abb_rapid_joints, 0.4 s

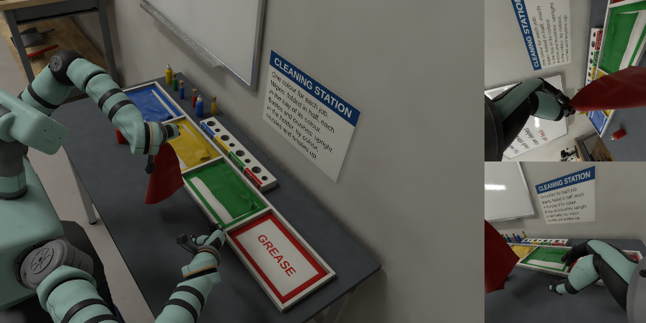R joints 130 114 -133 132 -40 12 -172, 444 -237 197, 1 83 -56, 100 -1 1, 44, tips 12 11 105, 18 68 106, 4 67 106. L joints 149 25 -100 90 145 -139 115, 467 18 348, 1 77 -64, -100 1 0, 0, tips 13 -40 103, 18 -45 106, 3 -38 102. Torso joints 173. Base. Camera 104 -780 1066, 47 56 -68, 80 -59 7
T_ROB_R: MoveAbsJ [129.6,113.9,-133.4,131.7,-40.2,12.2,-172.0], vmax, fine, tool0;
T_ROB_R: g_MoveTo 43.5;
T_ROB_R: Set_thumb [12.5,11.4,104.9];
T_ROB_R: Set_index [17.7,67.6,105.5];
T_ROB_R: Set_middle [3.9,67.4,105.6];
T_ROB_L: MoveAbsJ [149.4,25.4,-100.0,90.4,144.9,-138.9,115.1], vmax, fine, tool0;
T_ROB_L: g_MoveTo 0.0;
T_ROB_L: Set_thumb [13.4,-40.0,102.6];
T_ROB_L: Set_index [18.4,-45.4,106.1];
T_ROB_L: Set_middle [3.4,-37.7,102.4];
Set_torso [172.8];
Set_base [0.0,0.0,0.0];

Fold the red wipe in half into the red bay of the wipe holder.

T_ROB_R: Set_thumb [12.8,11.8,104.9];
T_ROB_R: Set_middle [3.9,67.6,105.7];
T_ROB_L: Set_thumb [18.1,-70.7,81.9];
T_ROB_L: Set_index [14.9,-18.4,91.1];
T_ROB_L: Set_middle [4.6,-30.8,98.4];
